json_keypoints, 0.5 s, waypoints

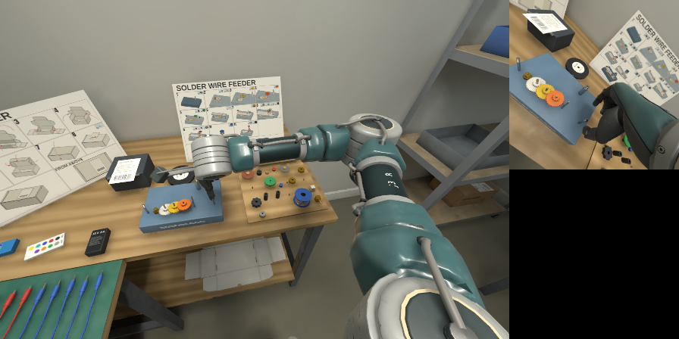R 514 -126 111, 0 0 -100, 98 -18 0, 31, tips 15 15 124, 15 78 125, 6 44 74, -10 40 66, -21 39 59. Base. Head -31 44. Camera 124 -46 552, 61 -37 -70, -52 -86 0
{"arm": {"points": [513.7, -126.2, 231.1, 489.2, -121.6, 111.0, 538.9, -130.7, 111.2], "thumb": [14.7, 15.4, 124.1], "index": [14.5, 78.1, 125.3], "middle": [6.5, 43.8, 74.0], "ring": [-10.1, 40.2, 65.7], "little": [-21.4, 39.2, 59.3]}, "base": [0.0, 0.0, 0.000], "head": [-0.542, 0.768]}

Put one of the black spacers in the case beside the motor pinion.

{"arm": {"points": [459.7, -292.9, 176.9, 440.4, -276.2, 56.9, 479.1, -309.9, 56.9], "thumb": [14.8, 15.4, 124.2], "middle": [5.7, 43.9, 73.6], "ring": [-10.1, 40.0, 65.6], "little": [-21.1, 39.2, 59.4]}, "base": [-0.1, -0.2, 0.000], "head": [-0.541, 0.769]}
